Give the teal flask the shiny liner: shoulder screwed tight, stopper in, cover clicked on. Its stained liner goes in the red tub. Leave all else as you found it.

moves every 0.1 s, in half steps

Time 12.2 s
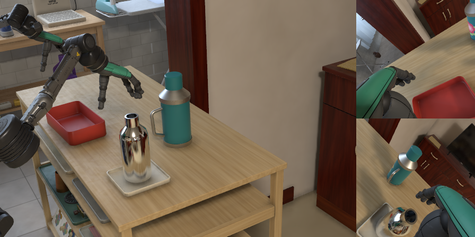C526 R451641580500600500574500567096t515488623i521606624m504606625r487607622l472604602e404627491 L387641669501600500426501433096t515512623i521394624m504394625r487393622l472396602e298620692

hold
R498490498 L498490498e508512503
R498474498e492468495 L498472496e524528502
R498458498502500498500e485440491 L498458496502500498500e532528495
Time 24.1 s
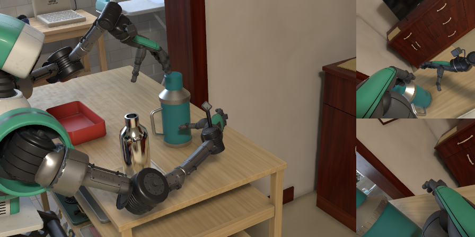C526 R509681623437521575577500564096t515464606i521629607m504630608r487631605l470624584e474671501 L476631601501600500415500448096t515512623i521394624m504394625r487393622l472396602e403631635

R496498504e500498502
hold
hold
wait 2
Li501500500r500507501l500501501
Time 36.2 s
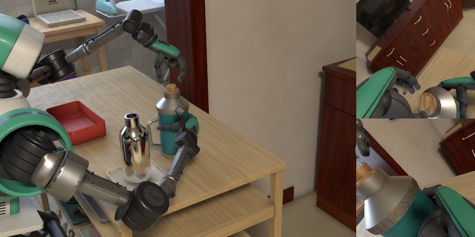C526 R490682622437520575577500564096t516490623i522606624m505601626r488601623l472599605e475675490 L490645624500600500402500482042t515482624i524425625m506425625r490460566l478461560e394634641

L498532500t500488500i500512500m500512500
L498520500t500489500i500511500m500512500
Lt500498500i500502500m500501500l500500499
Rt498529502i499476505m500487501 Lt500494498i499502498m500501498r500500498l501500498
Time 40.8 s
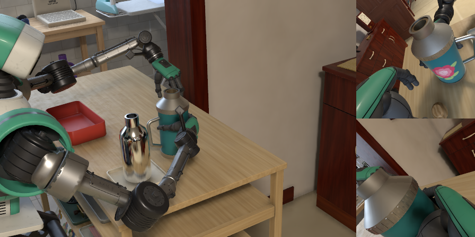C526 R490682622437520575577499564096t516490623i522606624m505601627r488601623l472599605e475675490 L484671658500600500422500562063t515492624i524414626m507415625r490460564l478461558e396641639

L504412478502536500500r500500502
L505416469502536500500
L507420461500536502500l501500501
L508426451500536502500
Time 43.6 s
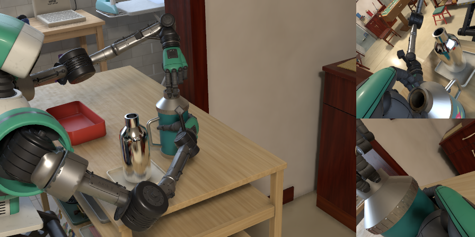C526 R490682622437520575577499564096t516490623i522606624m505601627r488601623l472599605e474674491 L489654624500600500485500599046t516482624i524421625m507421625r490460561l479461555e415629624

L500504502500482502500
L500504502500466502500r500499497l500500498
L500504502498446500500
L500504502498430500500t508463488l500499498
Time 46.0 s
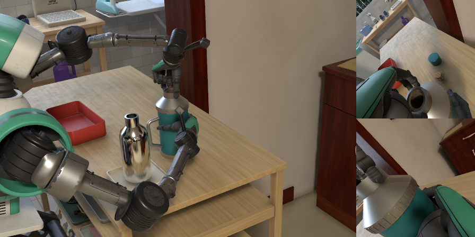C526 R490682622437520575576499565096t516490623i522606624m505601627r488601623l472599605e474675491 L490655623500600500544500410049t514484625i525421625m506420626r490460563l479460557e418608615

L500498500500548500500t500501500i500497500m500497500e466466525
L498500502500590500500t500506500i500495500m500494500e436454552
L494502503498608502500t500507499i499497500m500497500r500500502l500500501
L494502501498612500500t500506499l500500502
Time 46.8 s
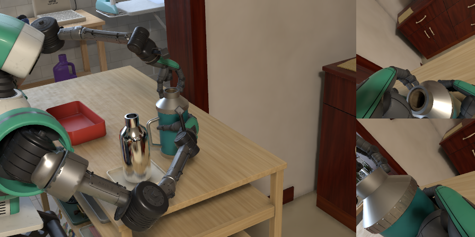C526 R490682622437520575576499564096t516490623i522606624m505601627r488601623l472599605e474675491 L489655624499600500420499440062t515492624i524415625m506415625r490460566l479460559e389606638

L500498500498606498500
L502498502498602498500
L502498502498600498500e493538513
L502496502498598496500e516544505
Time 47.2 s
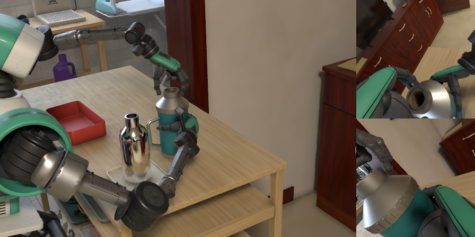C526 R490682622437520575576499564096t516490623i522606624m505601627r488601623l472599605e475675490 L489655624499600501401498512062t515491624i524415625m506415625r490460566l479460559e384614643

L502496502498600496500
L502500504498606498500
L502500502498606500500t500499500
L504500500498600500500t500491500i500504500m500504499
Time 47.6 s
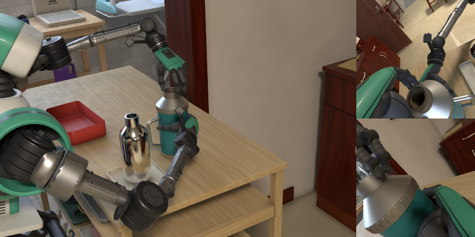C526 R490682622437520575576499564096t516490623i522606624m505601627r488601623l472599605e474674491 L489654625500600500437499578062t515491624i524415625m506415625r490460566l479460559e396622639

Ri499474505r501493501 L504500500500590498500t500498500i500502500m500502500
L500500498500554500500t500495500i500505500m500505500
L498500500500518502500t500496500i500499500m500505500
Lt500496500i500499500
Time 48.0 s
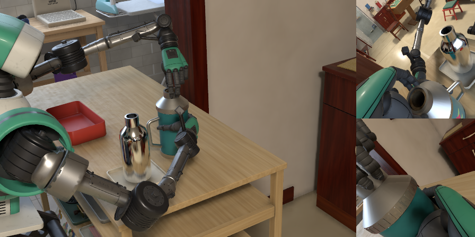C526 R490682622437520575576499564096t516490623i522606624m505601627r489601623l472599605e474674491 L489655624500600499475501597052t515485624i524418626m506419625r490460566l479460559e409623629

L500500502502492500500t500496500m501500500
L500500500502456500500t500493499i500505500m500504499e450500543
L498500500500418502500t501479496i499512499m500511498r500500498l500500498
L494500501498398500500t504466490i498519497m499518495r500500497
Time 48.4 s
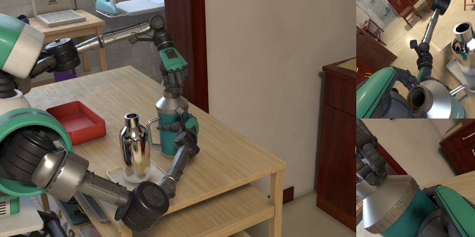C526 R490682622437520575576499565096t516490623i522606624m505601627r489601623l472599605e475675491 L490655624499600501446499584048t514482624i524419626m506420625r490460565l478460559e400623637

L496498498500390500500t505464489i498519497m499518495l501500497e408482544
L498500498500392500500t506463488i498521496m500520494r500500497
L500500498500396498500t505464488m500519495r500500497l501499498
L500500498500396498500t505466490i498519497m500518496l500499498e476456500
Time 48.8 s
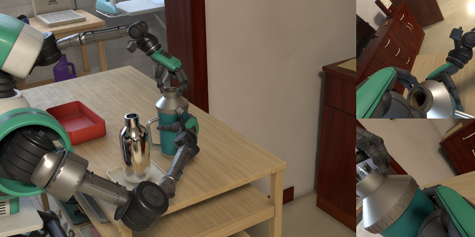C526 R490682622437520575576499565096t516490623i522606624m505601627r489601623l472599605e474675491 L489654624499600501405499530045t514481624i524420625m506422625r490460562l479460556e385618643

L500500496500398500500t505470491i498517497m499515496r500500497l500500498
L502502498500396500500t504476494i499513498m500512497l500500498
L502502498502392500500t504480496i499511499m500510498r500499497l500499498
L502502498502388500500t503482496i499509499m500508498l500499498e565462458
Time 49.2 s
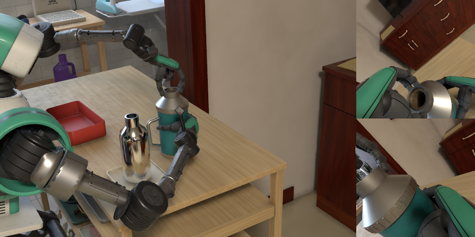C526 R490682622437520575576499565096t516490623i522606624m505601627r489601623l472599605e474674491 L489654624500600499411499455046t514482624i524420625m506422625r490460559l479460553e388609640

L504502500502388500500t503484497m500507499l500499498
L506500499502388502500i499508499r499499499
L506500499502388502500t504477495i499510499m500509498e590490430
L504500500502388502500t505470493i499512498m500511497r500499499e589496422
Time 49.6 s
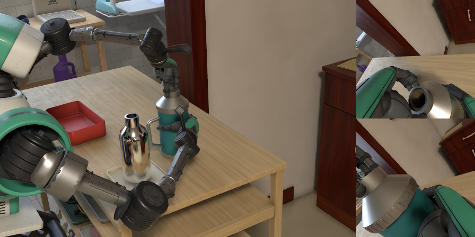C526 R490682622437520575576500564096t516490623i522606624m505601627r489601623l472599605e474674491 L489654623500600499483499401047t514484624i524421625m506423625r490458557l478458551e404605628

L504500502502386502500t506469492i498513498m500512497r500498499e581498413
L504498502502408500500t503483497i499507499m500507498r500499500
L504498502502454500500t501499500i500501500m500501500r500501500
Lt500501500i500499500m500499500
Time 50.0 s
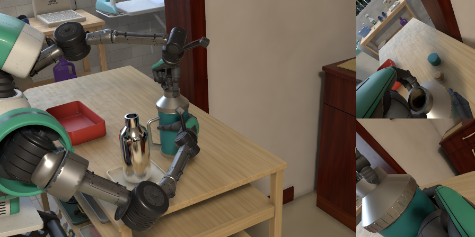C526 R490682622437520575576500565096t516490623i522606624m505601627r489601623l472599605e474674491 L490654623500600499543499410047t512484624i524421625m506422625r490458556l478458551e417606614

L500500502502498500500t501502500i500498500m500498500r500501500
Lt502501500i500497500m500498500
Lt502502500i500497500m500497500
Lt502506500i500495500m500495500r500500503l500501501
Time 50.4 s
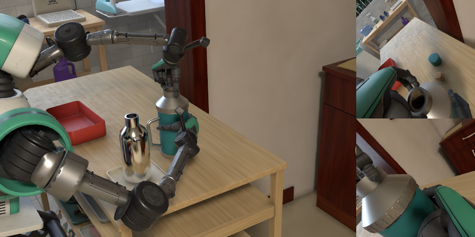C526 R490682622437520575576499564096t516490623i522606624m505601627r489601623l472599605e474674491 L490654623500600500544500410052t513486624i524418625m506420625r490459556l478458551e417606614

Li500497500r500501504l500502505
Lt501503500r499499505l500501504
L500500500500504500500r500501505l500501503
L500500500500538500500r500501504l500500502
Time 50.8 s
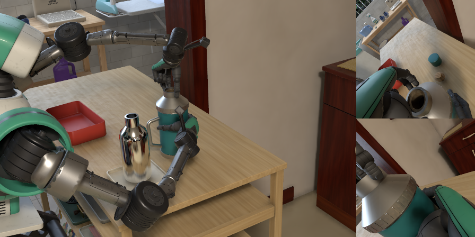C526 R490682622437520575576499564096t516490623i522606624m505601627r489601623l472599605e474674491 L490654623500600500544500410061t515491624i524415625m506416625r490459561l478460555e417606614

L498500502500580500500r500502503
L496500500498604500500r500500502l501500502e424476569
L496500500498610500500r500500502
L496500500500612500500l501500502e412500568
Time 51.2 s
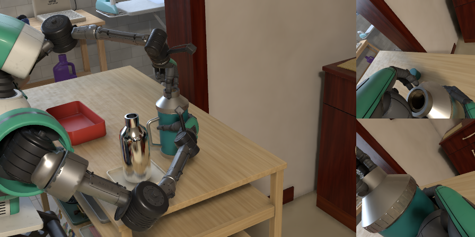C526 R490682622437520575577499564096t516490623i522606624m505601627r489601623l472599605e475675490 L490654623500600500485500401061t515491624i524415625m506416625r490460565l478460557e403602628

L498500500500612500500
L498500500498612500500
L498500500496610500500l500501501e432536546
Ri499473505r499493501 L500500502498606498500
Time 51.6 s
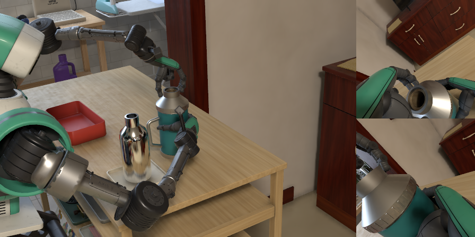C526 R490682622437520575576499564096t516490623i522606624m505601627r489601623l472599605e474674491 L489654623499600500416499445061t515491624i524415625m506416625r490460566l479460559e387607640

L500500502498600498500
L502500502498598498500e491538515
L504498502496598498500
L502498504496598498500e536554499
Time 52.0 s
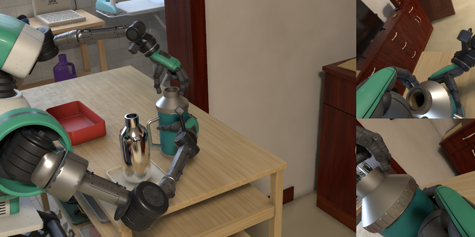C526 R490682622437520575576499564096t516490623i522606624m505601627r488601623l472599605e474675490 L489654624499600501402499518061t515491624i524415625m506416625r490460566l479461559e385615643

L502500502498604500500
L502502502498606500500t500496500i500504500m501503500
L504498500498602500500t500493500r500500499
L504500500498594500500t500499500i500501500m500501500r500499500e598496431
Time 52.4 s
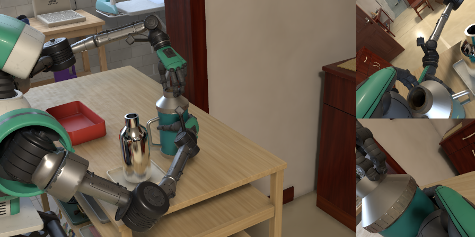C526 R490682622437520575576499564096t516490623i522606624m505601627r488601623l472599605e475675490 L489654625500600501449499586056t515488624i524418625m506418625r490460566l479461559e400623636

L502500498498562500500t500496500i500501500m500505500
Lt500496500
Lm500505500
L498500502500496502500t500498500i500501500m500501500
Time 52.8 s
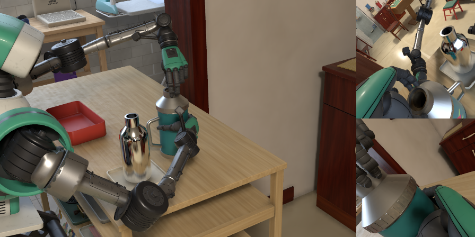C526 R490682622437520575576499564096t516490623i522606624m505601627r488601623l472599605e474674491 L490654624501600500474501597051t515485624i524418625m506420625r490459566l479461559e409622629

L498502500500466502500t501484497i499509499m500509498r500500498l500499499
L498502500500426502500t503470493i499516498m500516496r500500497l501500497
L496500500500400500500t505463489i498519497m499519494l501499497e401494563
L496500498500390500500r500500497
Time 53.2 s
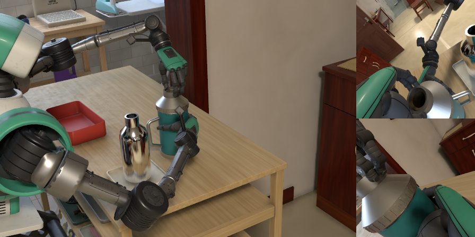C526 R490682622437520575576499564096t516490623i522606624m505601627r488601623l472599605e474675491 L489654624500600501434499575046t514482624i524421625m506422625r490459564l479461557e396622639

L498500498498390500500t505463488i498520496m499520494r500500497l501500498
L498502498498394500500t505465490i498519497m500519495l500500498
L498502496500398500500t504470492i498516498m500517496r500500497l500500498e472456502
L500502496502398500500t504474494i498514498m500514497l500500498
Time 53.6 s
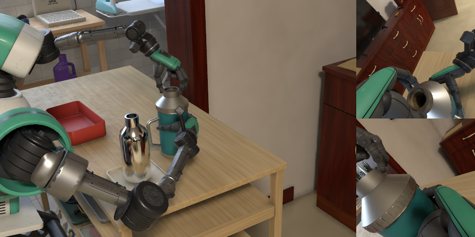C526 R490682622437520575576499565096t516490623i522606624m505601627r488601623l472599605e474675491 L489654624499600500400499506046t514482624i524421625m505422625r490460560l479460555e384615643

L500502498502396500500t504479496i499511499m500511498r500499497l500499498
L502504498500392500500t504482497i499510499m501510498l500499498
L502504498500390500500t503484497i499509499m501509498r500499498l500499498e561462461
L502502498502388502500r500499498
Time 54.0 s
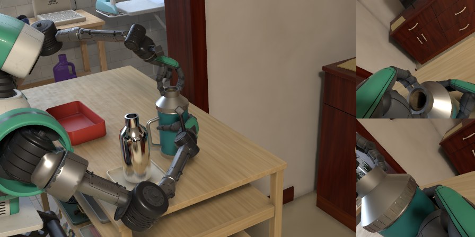C526 R490682622437520575576499565096t516490623i522606624m505601627r488601623l472599605e474675491 L489653623500600499426500433047t514483624i524421625m506422625r490459558l479459552e390607638

L504502498502386502500t503479496i499510499m500511498l500499499e585474438
L506502497502386502500t503474494i498513498m500513497r499499499
L504502500502388502500t504471493i498514498m500514496r499499499e590498424
L504502500502388502500t505472493i498513498e585500414
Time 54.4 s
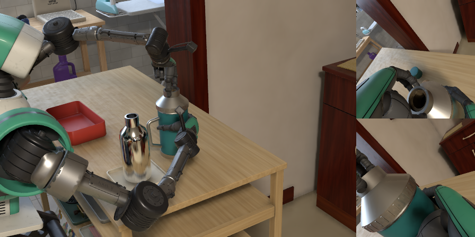C526 R490682622437520575576499565096t516490623i522606624m505601627r488601623l472599605e474675491 L489653623500600499500499400046t513484624i524422625m506423625r490458556l478458551e408604624

L504500500502402500500t504481497i499508499m500509498
L504500500502444500500t501496500i500502500m500502500
Lt500501500i500499500m500499500
Lt500502500i500499500m500499500
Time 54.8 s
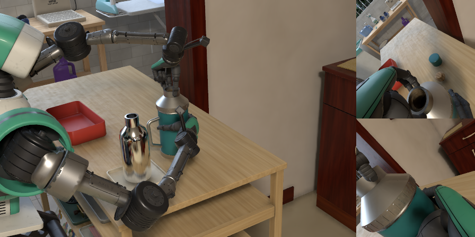C526 R490682622437520575576499565096t516490623i522606624m505601627r488601623l472599605e474675491 L490653623500600500544500410049t512485624i524421625m506421625r490457556l478458551e417606614

L502502502500516500500t501502500i500498500m500498500
L502502502500556500500t501502500i500497500m500498500e459478538
L498500500500594500500t501506500i500494500m500494500r500502502l500501501
L494500501498608500500t501505500i500496500r501503504l501503503e416478572
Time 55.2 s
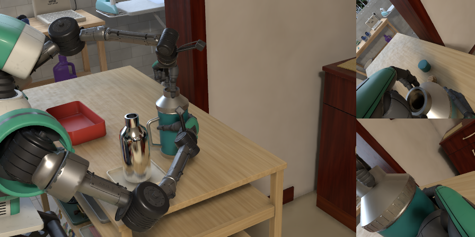C526 R490682622437520575576499565096t516490623i522606624m505601627r488601623l472599605e475675490 L490654623500600500506500400055t513488624i524417625m506418625r490458556l478459551e410602621

L496498502498610500500m500497500r500502506l500501504
L498500500498610500500t501501500l500501503
L498500500498612500500r500501503l500500502e419520559
L498500502498612498500t501500500r500500502l500500503
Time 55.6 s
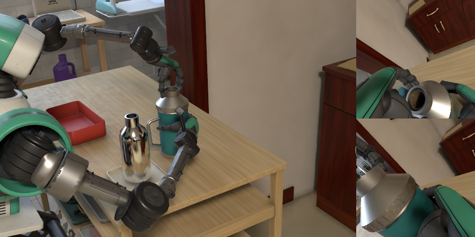C526 R490682622437520575576499564096t516490623i522606624m505601627r488601623l472599605e475675490 L489654623499600500430499428061t514491624i524415625m506415625r490460562l478461555e392603635

L500498502498608498500r500500502
L500500504498602498500r500500502l500500503e456538530
L502498504498600498500r500500502l501500502
L502498504498598498500
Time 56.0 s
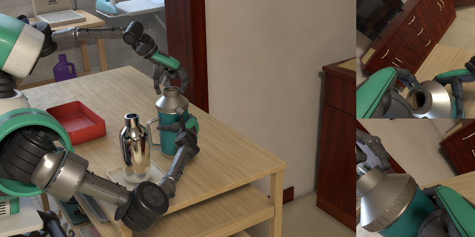C526 R490682622437520575576499564096t516490623i522606624m505601627r488601623l472599605e475675490 L489653623499600501400499498061t515491624i524415625m506415625r490461565l478461559e383611642

L502498502498596498500r500499501l501500501e523558506
L502500502496600498500
L502502502496606500500t500499500i500501500
L504498502498606500500t500498500m500501500
